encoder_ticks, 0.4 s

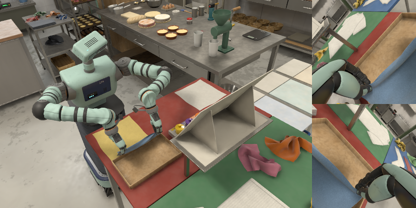R joints 119 53 -97 90 -116 75 -135, 621 -109 940, -15 1 -99, 99 0 -15, 0, tips 13 39 103, 20 45 106, 3 43 105. L joints 98 49 -65 89 99 -101 92, 621 101 940, -15 1 -99, -99 0 15, 0, tips 14 -37 103, 17 -48 104, 4 -44 105. Torso joints 153. Base. Camera 1370 -368 1828, -66 43 -62, 59 80 -7
3403,2655,940,3074,729,2900,513,0,13,39,103,20,45,106,3,43,105,3161,2602,1314,3059,3175,897,3096,0,14,-37,103,17,-48,104,4,-44,105,153,0,0,2048

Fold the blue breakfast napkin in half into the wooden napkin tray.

3365,2600,942,2954,758,2876,448,0,14,50,98,17,32,100,4,38,103,3146,2549,1319,2942,3142,936,3012,0,14,-49,98,17,-41,101,4,-39,103,153,0,0,2048
